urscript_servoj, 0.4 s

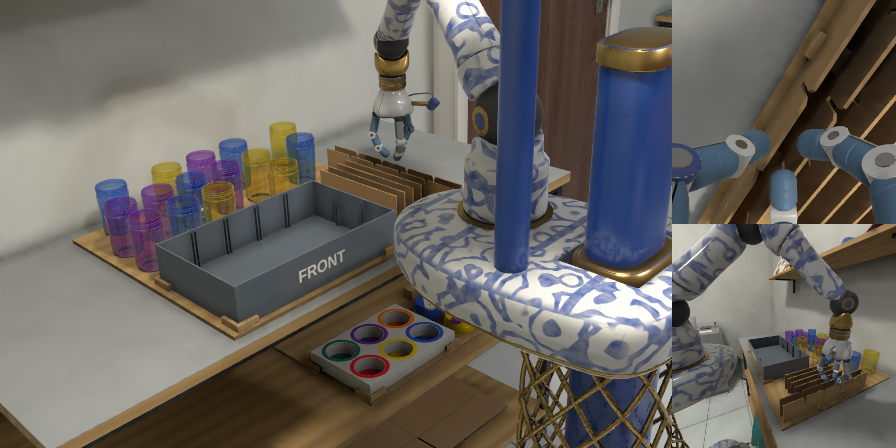R joints 21 44 -8 91 8 45 -121, 521 -226 109, 0 0 -100, 1 100 0, 21, tips 0 -19 147, 16 9 147, -16 9 146. Torso joints 588. Base. Camera -712 1104 803, 66 -61 -43, -70 -72 -5
servoj([0.3596, 0.7760, -0.1390, 1.5882, 0.1386, 0.7926, -2.1202])
rq_move(217)
set_thumb([0.000, -0.019, 0.147])
set_index([0.016, 0.009, 0.147])
set_middle([-0.016, 0.009, 0.146])
set_torso([0.588])
set_base([0.000, 0.000, 0.0000])

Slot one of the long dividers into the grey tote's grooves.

servoj([0.3610, 0.8085, -0.1325, 1.5823, 0.1406, 0.7639, -2.1179])
rq_move(216)
set_middle([-0.016, 0.009, 0.147])
set_base([0.000, 0.000, 0.0001])
